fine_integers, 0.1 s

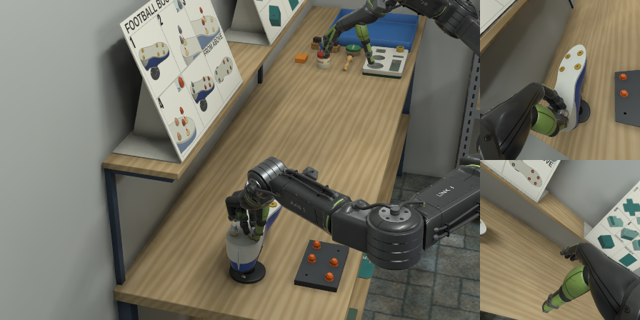R 468 -213 361, 0 0 -100, 100 0 0, 96, tips 15 -12 123, 21 106 124, 4 106 125, -13 107 122, -28 104 102. L 516 302 141, 0 1 -100, -72 70 1, 14, tips 16 -33 124, 24 -61 125, 6 -62 124, -10 -43 56, -22 -42 51. Base. Camera 21 1531 1074, 34 -80 -49, -92 -39 0
46796,-21262,36120,-22214,-22201,7,9600,1494,-1202,12307,2111,10564,12424,395,10632,12533,-1254,10667,12163,-2814,10436,10223,51643,30199,14059,-12258,28922,147,1377,1616,-3259,12365,2358,-6089,12483,577,-6184,12438,-986,-4289,5615,-2171,-4169,5059,0,0,0

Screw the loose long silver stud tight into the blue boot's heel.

46859,-21268,36100,-22203,-22193,9,9600,1492,-1200,12307,2112,10562,12425,393,10631,12533,-1256,10666,12164,-2815,10434,10224,51602,30071,14029,-16762,26599,149,1373,1602,-3349,12341,2332,-6108,12463,576,-6226,12440,-1002,-4272,5599,-2120,-4123,5138,2,0,1
